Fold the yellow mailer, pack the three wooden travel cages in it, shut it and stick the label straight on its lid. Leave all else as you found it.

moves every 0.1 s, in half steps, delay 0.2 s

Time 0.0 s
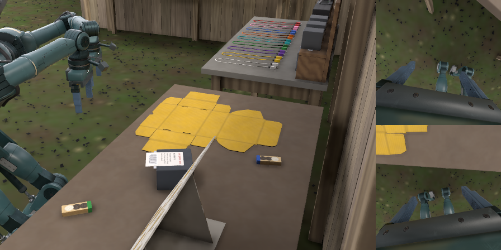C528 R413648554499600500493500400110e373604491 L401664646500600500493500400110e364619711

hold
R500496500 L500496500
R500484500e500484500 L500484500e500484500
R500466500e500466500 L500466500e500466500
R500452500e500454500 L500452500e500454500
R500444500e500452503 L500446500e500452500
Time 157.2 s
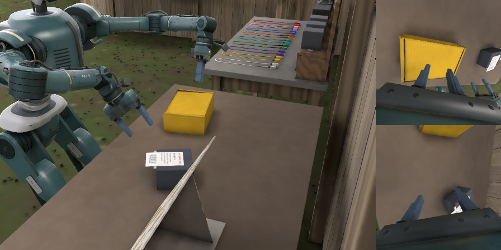C528 R460666543555584499583445489076e401597478 L509652615487592464480461410040e465613689

hold
hold
hold
hold
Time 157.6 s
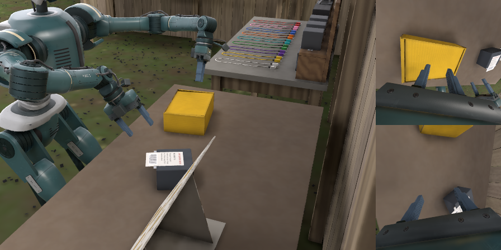C528 R461666543555584499583445489076e401597478 L509652615486592463480461410040e465613689

R497494480498498491490 L507506520509500498500
R492490456497496480469 L515512544518500497495
R490484433497492470500 L521516564525500497500
R493480420497490465464 L526520578530500497494
R494480412495490464500 L529522586535498497500
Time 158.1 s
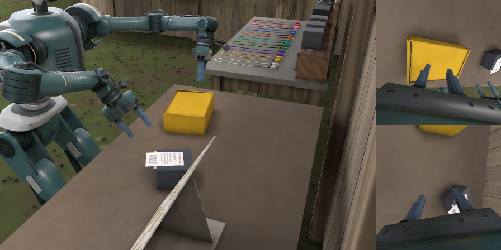C528 R460664537563578499578438491057e390600472 L512653621488595471480469407035e465612689

R493480410496490461500 L529522583534498495500
R485480416496490461500 L522518571528500497500
R477484425495492464500 L518514554523500498500
R490498440496494471500 L510508530
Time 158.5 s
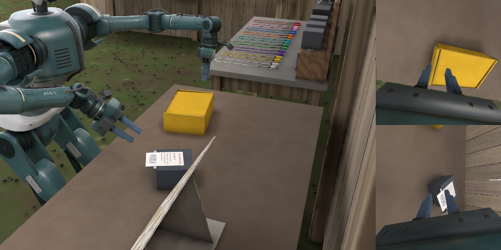C528 R458660519582558503558418498026e359607466 L518658638491599494480492402034e465610689

R508510457497494480500
R513512478499496488500 L501500502
hold
L500500500
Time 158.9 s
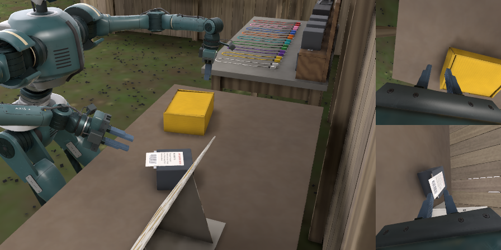C528 R457660508591542506542409503026e348610467 L519659644491600501480500402034e465610689

hold
hold
hold
hold
hold
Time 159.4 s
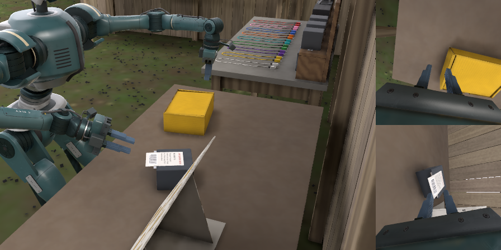C528 R458661508591541506541409503026e348610467 L519659644492600501480500402034e465610689

R501500502
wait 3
R503512498500500493500
R508524497501502484500
R512538499502502479500
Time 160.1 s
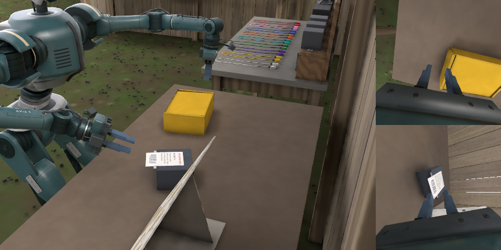C528 R458661508591540506540408503026e349610467 L519659644491600501480500402034e465610689

R516542501501500474500
R527540503501498472500e563532501
R538534504503498470496
R542518506
